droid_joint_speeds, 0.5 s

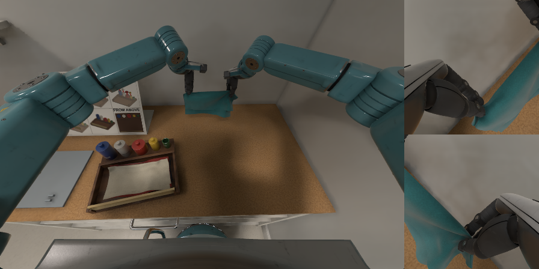R joints 96 27 -89 76 63 -62 47, 649 -124 1005, 0 0 -100, 99 17 0, 0, tips 16 37 125, 23 49 125, 3 45 125. L joints 91 16 -77 74 52 -75 52, 639 54 1029, 1 0 -100, -99 11 -1, 0, tips 16 -38 126, 22 -50 126, 3 -45 125. Torso joints 310. Base. Head 0 52. Camera 143 0 1358, 62 0 -79, 0 -100 0

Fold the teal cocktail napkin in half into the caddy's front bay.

[0.11, -0.08, 0.09, -0.10, 0.13, -0.11, -0.16, 1.00, 0.000, 0.000, 0.000, 0.000, 0.000, 0.000, 0.000, 0.000, 0.000, 0.11, 0.07, 0.09, 0.11, 0.07, -0.18, 0.03, 1.00, 0.000, 0.000, 0.000, 0.000, 0.000, 0.000, 0.000, 0.000, 0.000, 0.000, 0.000, 0.000, 0.000, 0.00, 0.00]
